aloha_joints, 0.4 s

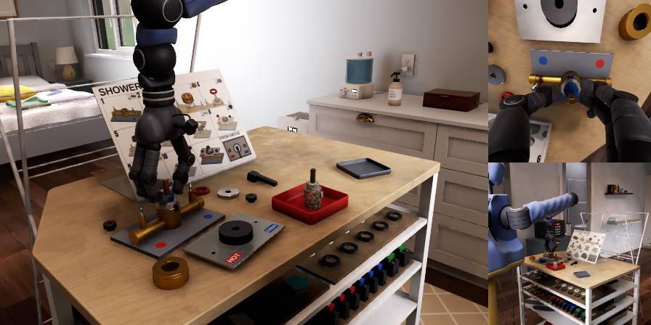R joints 101 6 -116 84 -67 14 83, 786 107 88, 1 0 -100, 8 100 0, 35, tips 0 -29 176, 15 28 178, -15 29 178. Torso joints 743. Camera 233 694 420, 50 -80 -33, -85 -52 -4
[1.767, 0.099, -2.017, 1.459, -1.165, 0.246, 1.445, 0.23, 0.000, -0.029, 0.176, 0.015, 0.028, 0.178, -0.015, 0.029, 0.178, 0.743]

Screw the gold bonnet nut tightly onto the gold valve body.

[1.855, 0.091, -2.017, 1.486, -1.176, 0.328, 1.204, 0.39, 0.000, -0.042, 0.177, 0.015, 0.040, 0.178, -0.015, 0.040, 0.178, 0.744]
